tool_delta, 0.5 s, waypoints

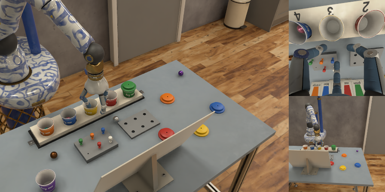R -158 847 894, 0 100 0, 100 0 1, 58, tips 0 -37 147, 32 19 147, -32 19 147. Base. Camera 949, 2 66 75, 100 -4 0

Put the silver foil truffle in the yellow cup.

R509568541499500507501t500500500i500500500m500500500
